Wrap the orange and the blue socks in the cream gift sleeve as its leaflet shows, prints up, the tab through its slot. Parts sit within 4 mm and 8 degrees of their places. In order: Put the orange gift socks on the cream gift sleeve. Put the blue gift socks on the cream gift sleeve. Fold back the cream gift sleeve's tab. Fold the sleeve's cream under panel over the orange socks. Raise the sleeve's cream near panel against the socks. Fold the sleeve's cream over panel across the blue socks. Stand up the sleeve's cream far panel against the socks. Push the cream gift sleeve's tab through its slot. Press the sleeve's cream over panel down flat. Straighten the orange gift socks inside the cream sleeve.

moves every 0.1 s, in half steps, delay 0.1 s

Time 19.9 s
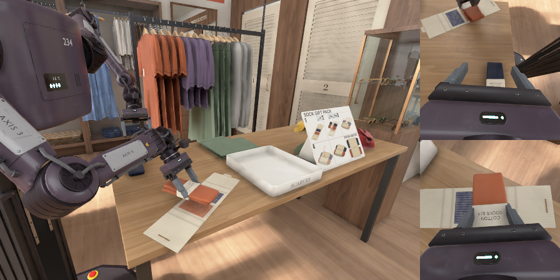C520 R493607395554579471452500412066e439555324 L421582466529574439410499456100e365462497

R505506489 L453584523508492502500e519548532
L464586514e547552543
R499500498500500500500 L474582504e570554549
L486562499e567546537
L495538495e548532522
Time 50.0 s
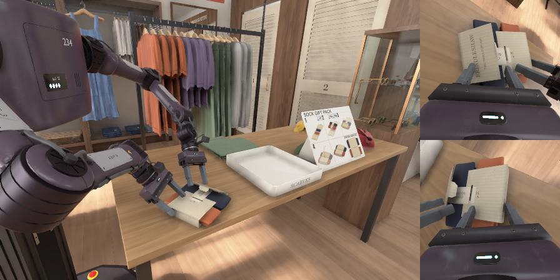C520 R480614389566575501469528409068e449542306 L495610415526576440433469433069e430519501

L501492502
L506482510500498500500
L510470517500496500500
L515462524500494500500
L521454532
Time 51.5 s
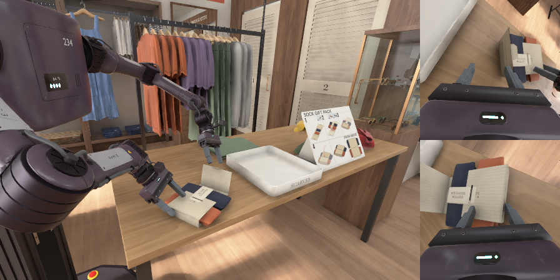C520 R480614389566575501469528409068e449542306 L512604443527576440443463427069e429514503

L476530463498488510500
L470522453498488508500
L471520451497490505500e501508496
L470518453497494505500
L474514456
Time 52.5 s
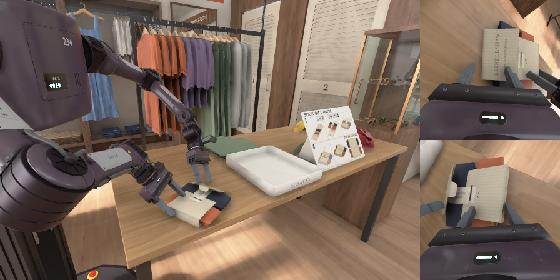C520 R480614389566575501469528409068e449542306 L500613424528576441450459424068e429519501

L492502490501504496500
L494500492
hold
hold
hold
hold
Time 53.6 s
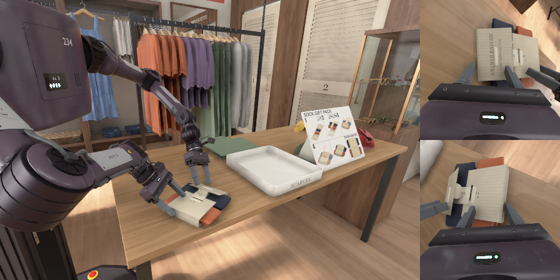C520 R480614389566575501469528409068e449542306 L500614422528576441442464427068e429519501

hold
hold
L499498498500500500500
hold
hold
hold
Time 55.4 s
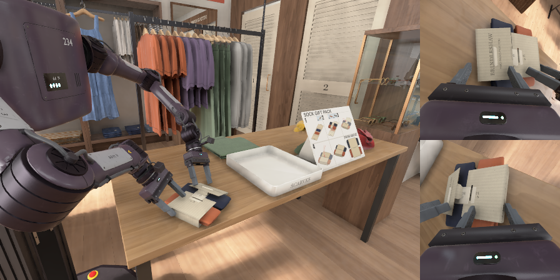C520 R480614389566575501469528409068e449542306 L499614421528575441441465427084e429520501

hold
hold
hold
hold
L495502497501500502497
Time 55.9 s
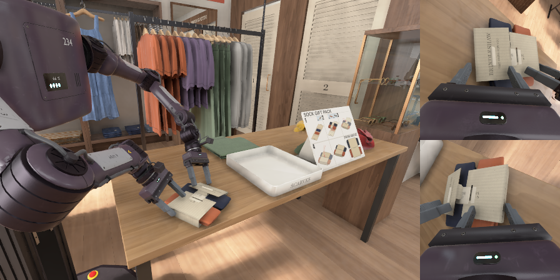C520 R480614389566575501469528409068e449542306 L499614421528575441441465428084e429520501

L497502497499496504494
L497502497499496504500
L499502498499496504500
L497502495
L499502498
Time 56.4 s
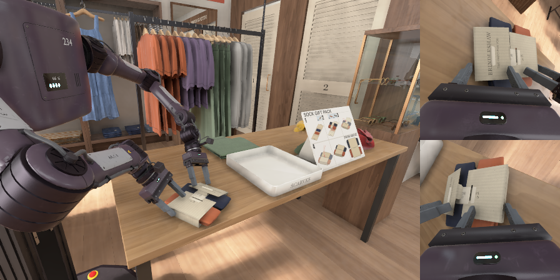C520 R480614389566575501469528409068e449542306 L498614420527576440444462427078e429520501

L497500495500496500500
L496498493500496502500
L496496493
L498494493
L498494493
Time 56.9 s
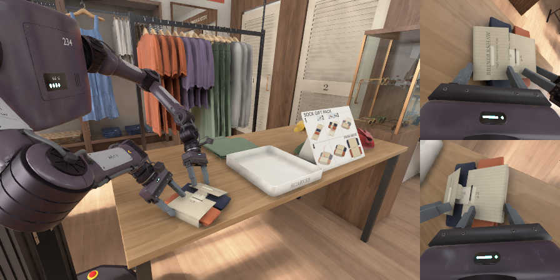C520 R480614389566575501469528409068e449542306 L498613420527576441446461425078e429520501

hold
hold
hold
hold
L497496495500502500497
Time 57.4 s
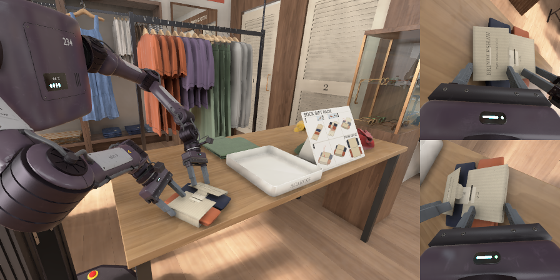C520 R480614389566575501469528409068e449542306 L498613419527576441446461425078e429520501

L495494495500502498492
L494490492501504496500
L494490490501506496490
L493490488503508495500
L491494487503510495500
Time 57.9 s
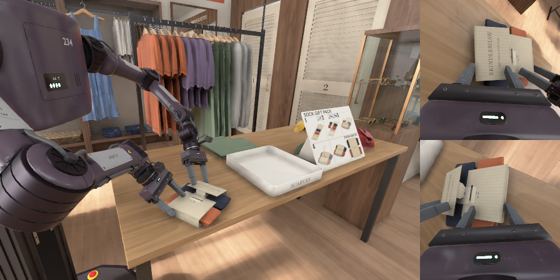C520 R480614389566575501469528409068e449542306 L497611418528576441442465427069e429519501

L493496488501512494500
L493498486501512494500
L493498488501510494500
L494498490501506496500
hold
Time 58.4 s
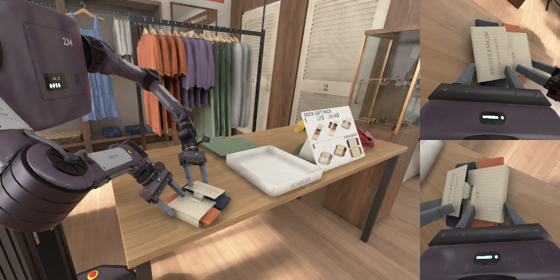C520 R480614389566575501469528409068e449542306 L495610415526576440434469432069e429519501

hold
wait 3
L499500498
L497502497
L497504497
L497506495
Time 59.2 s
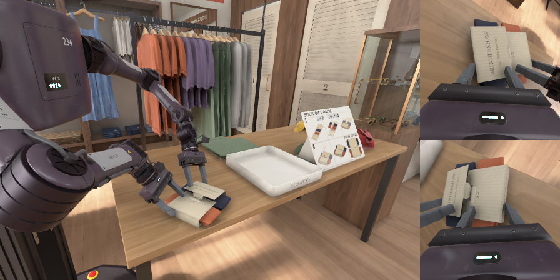C520 R480614389566575501469528409068e449542306 L495611415526576440434469432069e430519501

L497506495
L497506497
L497508497500502500500
L497508495
L497506495
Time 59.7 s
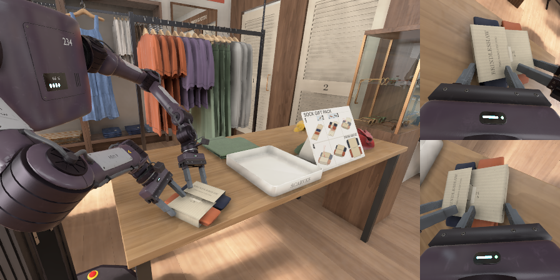C520 R480614389566575501469528409068e449542306 L495613414526576440433469432069e430520500

L499506496
L499506498
L499506498
hold
hold
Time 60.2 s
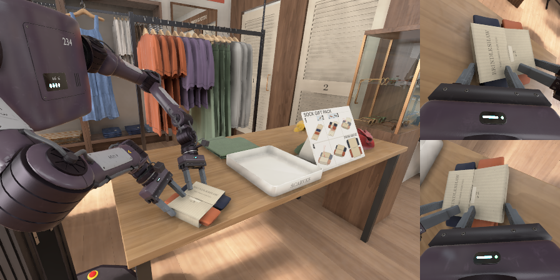C520 R480614389566575501469528409068e449542306 L495614414526575440433469433069e430521500

R497508495 L500498502
R495504495 L502492507
R493494496493502504500 L511490521
R487480501491504504500 L520490534
R478470513486510505503 L523492539
R469472523480516505500 L523496539
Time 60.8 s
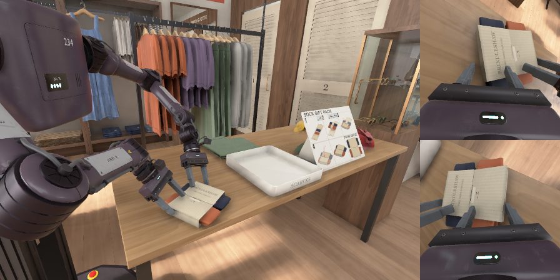C520 R479611390564577496467523408068e442550308 L498613420525576440433469433068e429519501

R464484530476520506500 L514506526
R464494536478520507504 L505512512
R466504535480516505500 L501510502
R472510530485512502500 L500508500
R483508518491508502500
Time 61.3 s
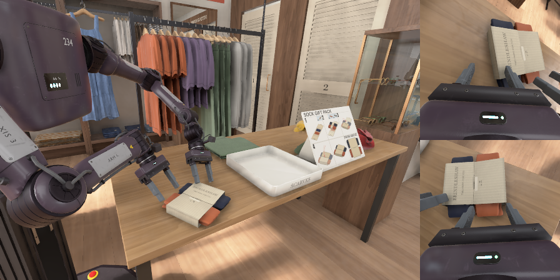C520 R470609399557577470451502413072e431560329 L501613425525575439433468433069e430519501

R492504508
R498502501
hold
hold
R503506497
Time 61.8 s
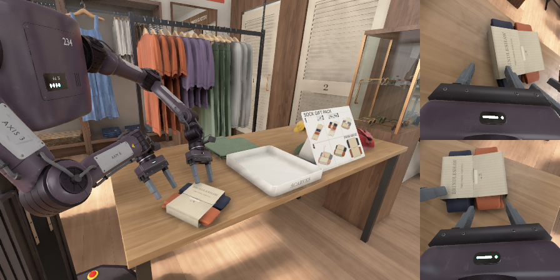C520 R468610401555577467449500414072e431560332 L501613425525575439433468433069e430519501

R506512493
R511516490
R513518491
R511518490
R508516492
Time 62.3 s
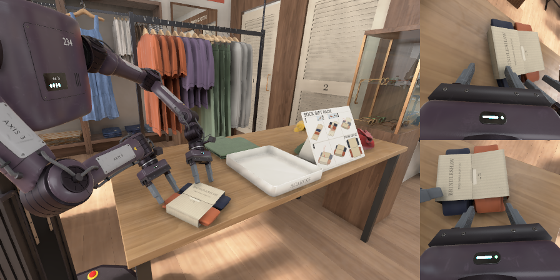C520 R471615399555576467449500414072e433559331 L501613425525575438433468433069e430519501

R508512494
R508510494
R503506495
R501502496
hold
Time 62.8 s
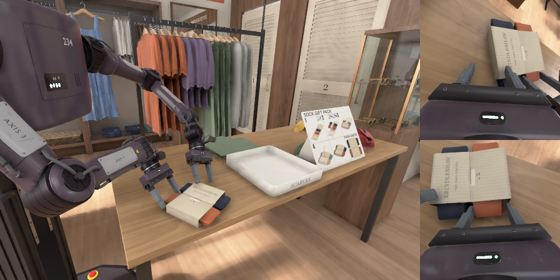C520 R473617398555577467449500414072e434559330 L501613425525575439433468433069e430519501

hold
hold
R498498500500500500488
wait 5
R499500498
R499500496
R497500495
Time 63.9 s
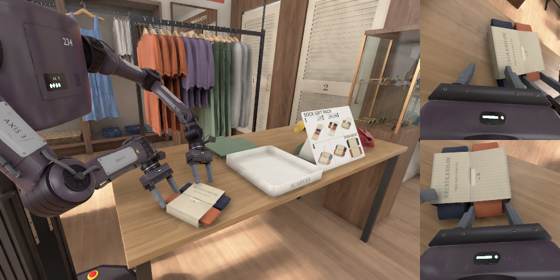C520 R473617398555577467449500414066e434559330 L501613425525575438433468433069e430519501

R498500493
R497500495
hold
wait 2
R499500498502502500526
hold
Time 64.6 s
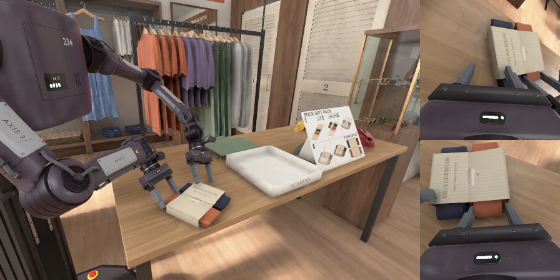C520 R473617398555576467449500414066e433559329 L501613425525575438433468433069e430519501

R499500498500500500500
hold
hold
hold
hold
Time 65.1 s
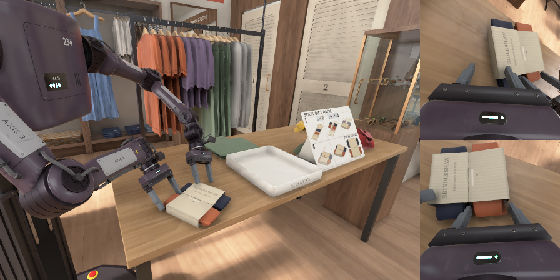C520 R473617398555576467449500414092e433559329 L501613425525575438433468433069e430519501

hold
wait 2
R496496499500500500497 L500500502
R492492500500500500496 L499492504
R485482502 L501472511
R476472504 L504450516
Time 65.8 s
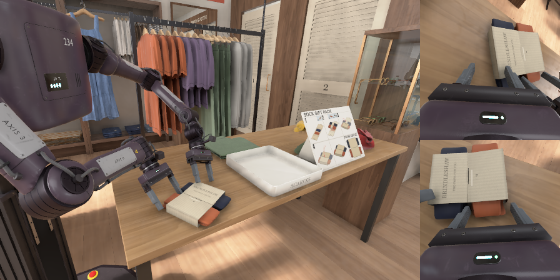C520 R471615398555577467449500414092e432560329 L502611426525576439433468433068e429518502

R470458505500492498500 L506436524
R468446504500484498493 L508432533
R469438500500476500500 L510438533
R472434495500470500500 L507450529
R479448495500474500500 L504468517
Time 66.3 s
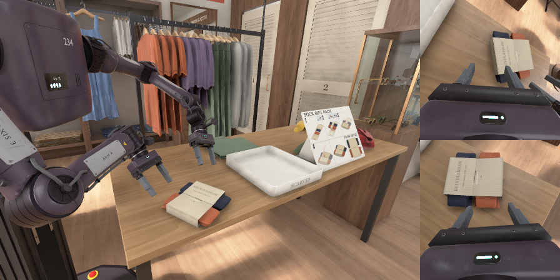C520 R463601399560577478465501406081e429561323 L504595435526576440433469432068e424510506

R484466496500482500500 L500486506
R490482498 L500496502
R497494497498498500500
hold
hold
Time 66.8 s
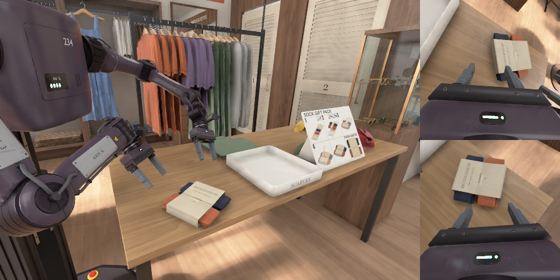C520 R461596399562577482473500404081e428562321 L504593436525576440433469433068e424509507

L497498497
hold
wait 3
R497498497
hold
hold
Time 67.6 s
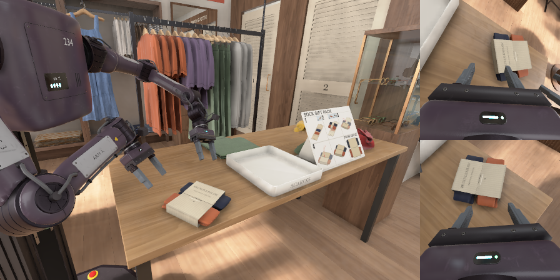C520 R461596398562577482473500404081e428562321 L504593436526576440433469433068e424509507

hold
hold
hold
hold
hold
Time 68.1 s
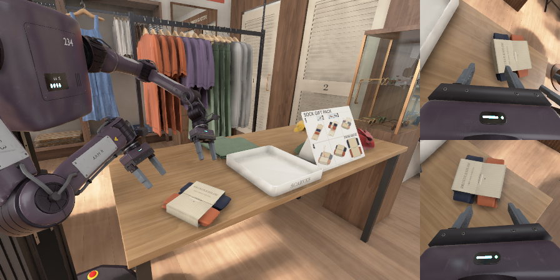C520 R461596398562577482473500404081e428562321 L504593436525576440433469433068e424509507

hold
hold
hold
hold
hold
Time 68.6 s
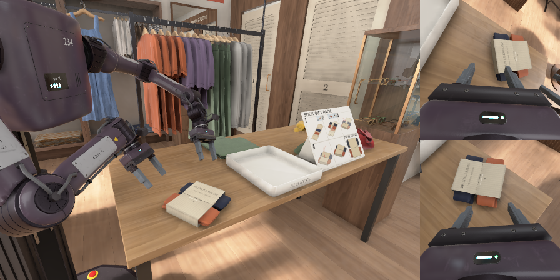C520 R461596398562577482473500404081e428562321 L504593436525576440433469433068e424509507

done
